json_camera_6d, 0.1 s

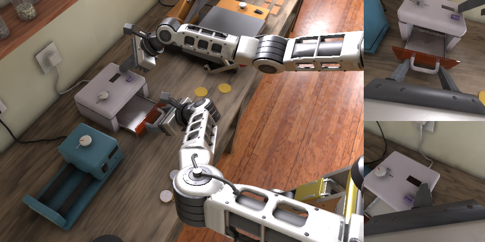R -186 -171 951, -72 39 57, -15 -89 42, 0. L -74 -7 909, -64 6 76, 52 -69 50, 72. Camera 770, -2 -59 -81
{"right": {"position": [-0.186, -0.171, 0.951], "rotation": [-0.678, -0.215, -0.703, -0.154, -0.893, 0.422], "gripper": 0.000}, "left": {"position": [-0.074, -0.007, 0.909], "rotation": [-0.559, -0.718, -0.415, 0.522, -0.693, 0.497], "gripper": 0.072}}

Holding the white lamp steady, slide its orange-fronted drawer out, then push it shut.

{"right": {"position": [-0.186, -0.157, 0.969], "rotation": [-0.702, -0.205, -0.682, -0.156, -0.890, 0.429], "gripper": 0.000}, "left": {"position": [-0.102, -0.018, 0.923], "rotation": [-0.558, -0.722, -0.409, 0.529, -0.689, 0.496], "gripper": 0.062}}
